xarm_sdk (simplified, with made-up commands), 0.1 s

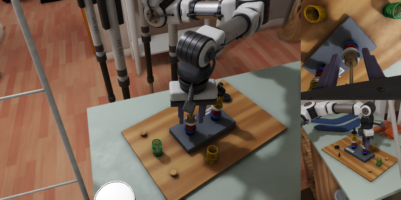R 691 -224 91, 0 -1 -100, -55 -83 1, 41. Base. Camera 1026 -535 624, -61 35 -71, 56 83 -8
arm.set_servo_cartesian([690.6, -223.6, 91.1, 179.7, -0.1, -33.5])
arm.set_gripper_position(320)
base.move(0.0, 0.0, 0.0)

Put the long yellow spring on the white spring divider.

arm.set_servo_cartesian([694.2, -225.8, 100.0, 179.7, -0.1, -33.4])
